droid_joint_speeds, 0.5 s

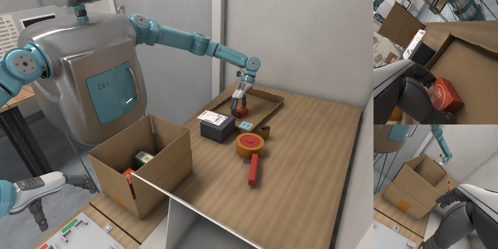R joints 28 70 -11 90 118 -89 -73, 404 -390 204, 1 19 -98, 14 97 19, 96, tips 15 -12 123, 21 106 124, 4 106 125. L joints 57 56 -62 50 -65 82 58, 462 445 30, 14 -2 -99, 18 98 0, 58, tips 15 -10 125, 21 -83 125, 4 -83 126. Torso joints 326. Base. Camera 842 -489 645, -50 65 -57, 82 57 -6

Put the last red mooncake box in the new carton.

[0.00, 0.00, 0.00, 0.00, 0.00, 0.00, 0.00, 0.00, 0.000, 0.000, 0.000, 0.000, 0.000, 0.000, 0.000, 0.000, 0.000, 0.01, 0.01, 0.00, 0.02, 0.00, 0.00, 0.01, 0.60, 0.002, -0.034, -0.004, -0.001, 0.022, -0.002, 0.000, 0.016, -0.002, 0.000, 0.000, 0.000, 0.000]
